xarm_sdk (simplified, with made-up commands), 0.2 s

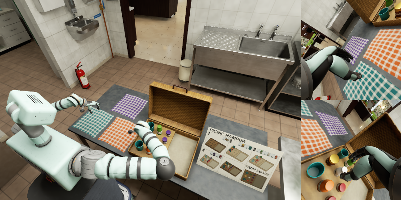R 420 -262 1029, 0 1 -100, 96 29 0, 49, tips 13 8 105, 18 70 106, 3 70 105. L 421 188 1033, 0 0 -100, -95 30 0, 47, tips 13 -9 105, 18 -69 106, 3 -69 105. Base. Camera -100 -620 1944, 62 36 -70, 46 -89 -5
right.set_servo_cartesian([419.6, -262.2, 1029.4, 179.9, -0.3, 107.1])
right.set_gripper_position(518)
right.move_thumb(12.9, 8.3, 104.7)
right.move_index(17.9, 70.0, 105.8)
right.move_middle(3.0, 70.1, 105.4)
left.set_servo_cartesian([421.4, 187.6, 1032.9, -180.0, 0.2, -107.3])
left.set_gripper_position(501)
left.move_thumb(12.5, -9.1, 104.8)
left.move_index(17.8, -69.1, 105.6)
left.move_middle(3.2, -69.2, 105.3)
base.move(0.0, 0.0, 0.0)

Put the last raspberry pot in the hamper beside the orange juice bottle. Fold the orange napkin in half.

right.set_servo_cartesian([420.3, -253.8, 1027.1, 179.9, -0.3, 106.6])
right.set_gripper_position(574)
right.move_thumb(12.9, 4.3, 104.6)
right.move_index(17.9, 75.0, 105.8)
right.move_middle(3.0, 75.1, 105.4)
left.set_servo_cartesian([422.2, 186.8, 1028.5, -180.0, 0.1, -106.3])
left.set_gripper_position(550)
left.move_thumb(12.5, -5.1, 104.8)
left.move_index(17.8, -73.1, 105.6)
left.move_middle(3.2, -73.2, 105.3)
